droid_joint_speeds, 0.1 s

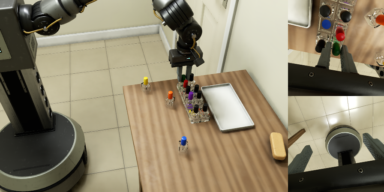R joints 142 -7 -129 87 -45 54 -172, 501 1 184, 0 0 -100, 0 -100 0, 110. L joints -10 120 -20 79 -64 35 85, 326 742 62, 0 0 -100, 1 -100 0, 21. Torso joints 560. Camera 1128 455 789, -70 12 -70, 18 98 -2

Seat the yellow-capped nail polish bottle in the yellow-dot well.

[0.00, 0.01, 0.00, 0.00, 0.00, 0.00, 0.00, 0.00, 0.04, 0.17, 0.00, -0.06, -0.14, 0.22, -0.05, 0.81, 0.000]
